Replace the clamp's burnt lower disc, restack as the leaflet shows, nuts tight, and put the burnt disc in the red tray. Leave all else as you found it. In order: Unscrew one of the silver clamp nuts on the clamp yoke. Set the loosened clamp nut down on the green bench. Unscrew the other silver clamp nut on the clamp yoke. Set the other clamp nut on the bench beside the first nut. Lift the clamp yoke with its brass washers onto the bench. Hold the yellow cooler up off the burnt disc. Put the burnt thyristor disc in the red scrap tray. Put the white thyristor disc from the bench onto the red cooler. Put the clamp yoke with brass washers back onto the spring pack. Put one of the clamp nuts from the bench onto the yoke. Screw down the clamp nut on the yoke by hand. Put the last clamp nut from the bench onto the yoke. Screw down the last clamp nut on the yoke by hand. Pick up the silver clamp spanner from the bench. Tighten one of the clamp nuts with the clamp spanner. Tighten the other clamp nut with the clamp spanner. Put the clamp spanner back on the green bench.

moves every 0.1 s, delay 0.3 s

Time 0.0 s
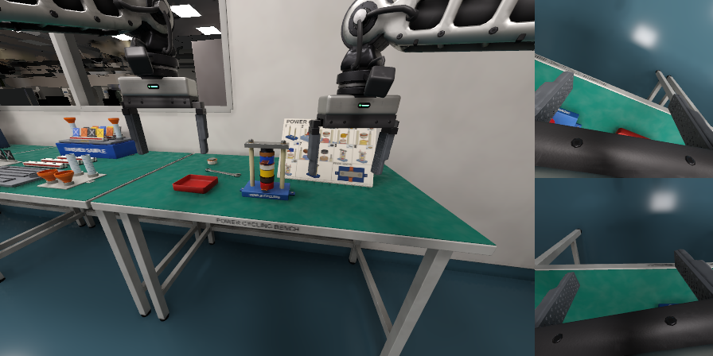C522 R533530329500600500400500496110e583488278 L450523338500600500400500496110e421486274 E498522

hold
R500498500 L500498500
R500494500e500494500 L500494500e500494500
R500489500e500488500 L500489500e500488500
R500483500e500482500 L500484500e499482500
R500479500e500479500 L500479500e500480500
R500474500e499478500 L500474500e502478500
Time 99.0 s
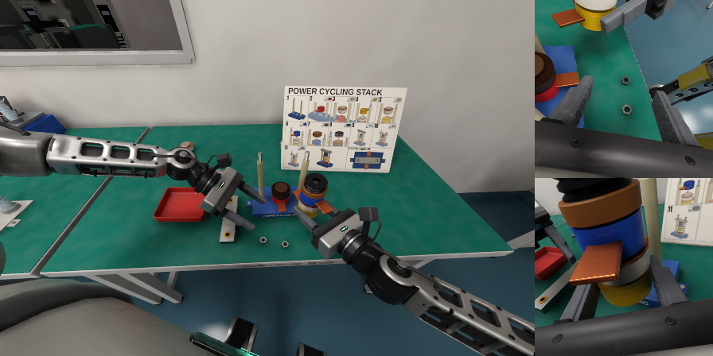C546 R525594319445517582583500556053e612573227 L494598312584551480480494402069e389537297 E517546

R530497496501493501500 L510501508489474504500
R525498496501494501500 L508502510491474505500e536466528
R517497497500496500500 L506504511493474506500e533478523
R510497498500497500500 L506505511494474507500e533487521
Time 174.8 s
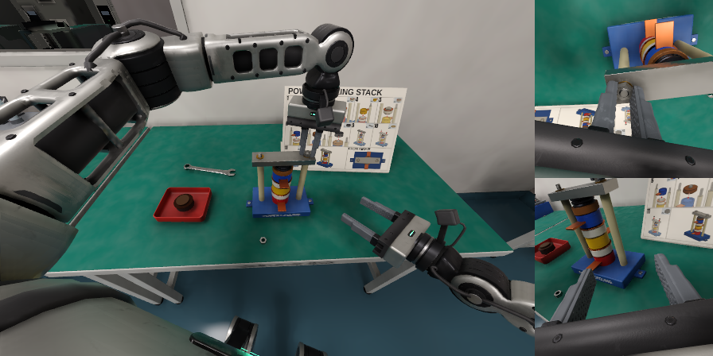C546 R549591313440517578579500561068e623552218 L523571341501600500413500550016e453520323 E517546

L498500499500555501500
L498500500500555501500
L498500500500555501500e499501500
L498500500500555501500
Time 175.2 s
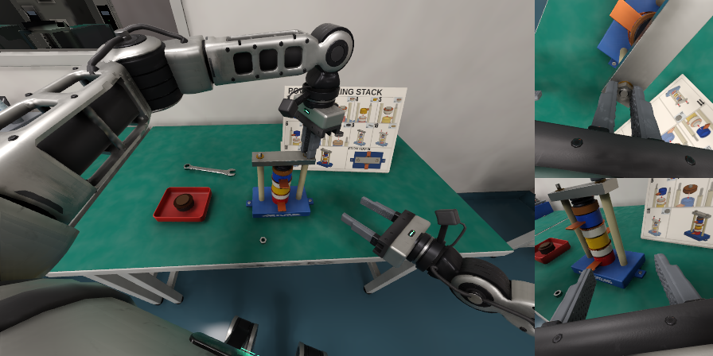C546 R549591313440517578579500561068e623552218 L523571340501600500476500597016e453522323 E517546

L498500500500555501500
L498500500500555501500e500501500
L498500501500555501500
L498500501500555501500
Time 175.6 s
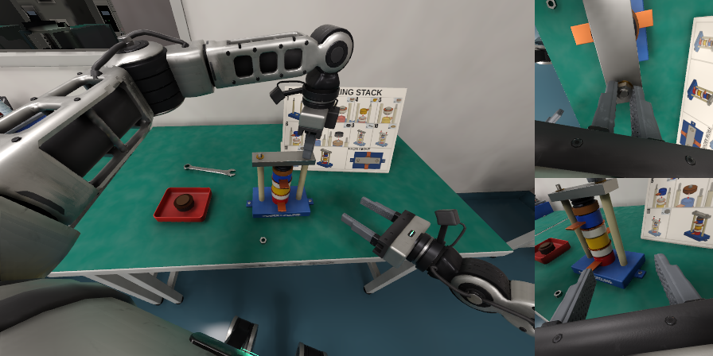C546 R549591313440517578579500561068e623552219 L523572340501600500553500585016e453523323 E517546

L498500501501554501500e500500500
L498500501501554500500
L499500501500555500500
L499500501500555501500
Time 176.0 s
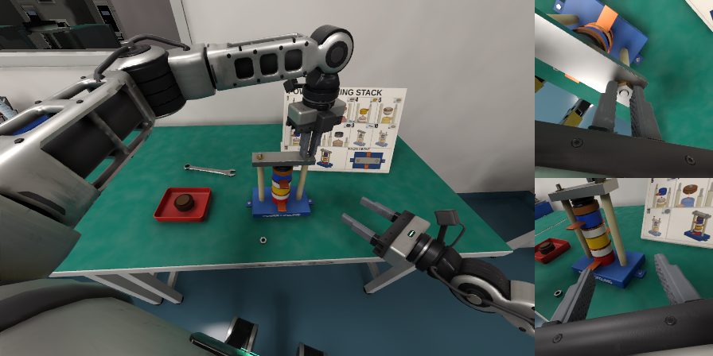C546 R549591313440517578579500561068e623552219 L523572340500600500598500520016e453524323 E517546

L499500501500551500500e500499500
L499500501500533500500
hold
hold
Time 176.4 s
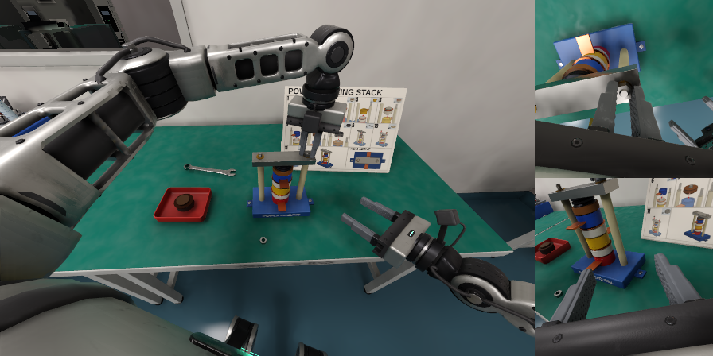C546 R549591313440517578579500561068e623552219 L523572340500600500584500446016e453524323 E517546

hold
L499500500501501500510
hold
hold
hold
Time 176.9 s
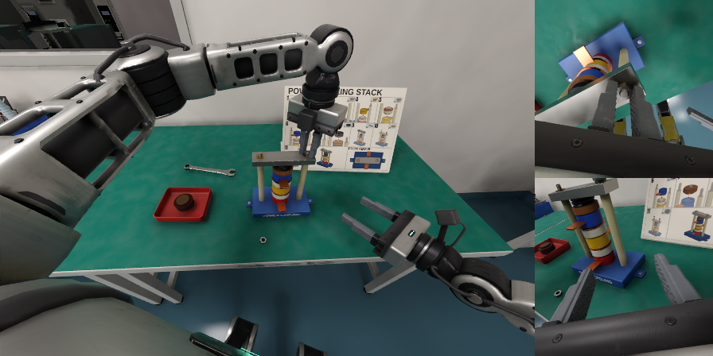C546 R549591313440517578579500561068e623552219 L523572340500600500578500437017e453524323 E517546

hold
hold
L500491500
L497483497500499500500
L488484485500493500500
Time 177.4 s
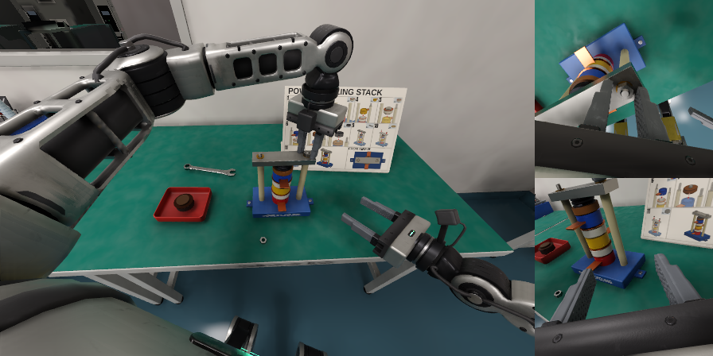C546 R549591313440517578579500561068e623552219 L523572340500600500577500436027e453524323 E517546

L478490474499486500500
L470495465500480500500
L465499459500477500503e461496498
L462505456500474500500
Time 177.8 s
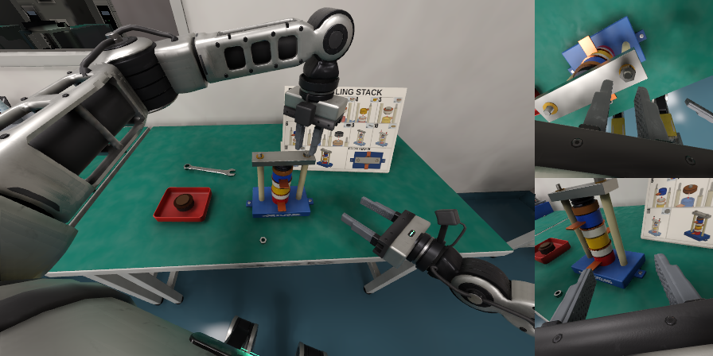C546 R549591313440517578579500561068e623552219 L518566335500600500583500445027e447521323 E517546

L462512455499471500500
L467526460499468500500
L473541467499466501500
L482553479499468501500
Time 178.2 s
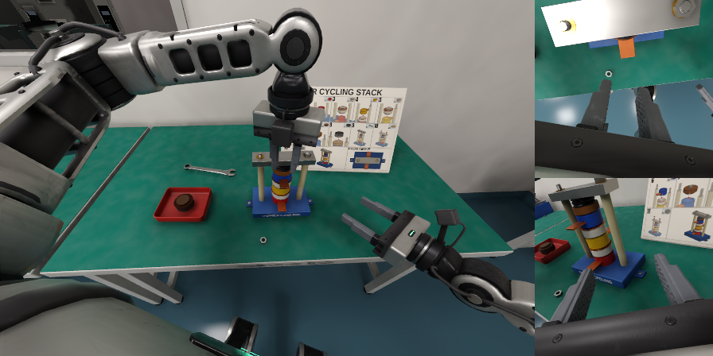C546 R549591313440517578579500561068e623552219 L503568316501600501598500479030e431521322 E517546

Re500500499 L491559490499471500503e492527499
L497562496499472499500e498530498
L499559499500475500500e501529499
L500547500500481500500
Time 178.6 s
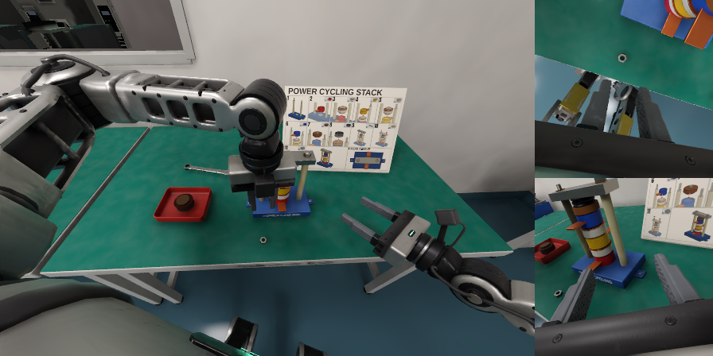C546 R549591313440517578579500561068e623552218 L494589307500600500597500525032e424531320 E517546

L501531500500487500500
L500515500500493500500
hold
hold
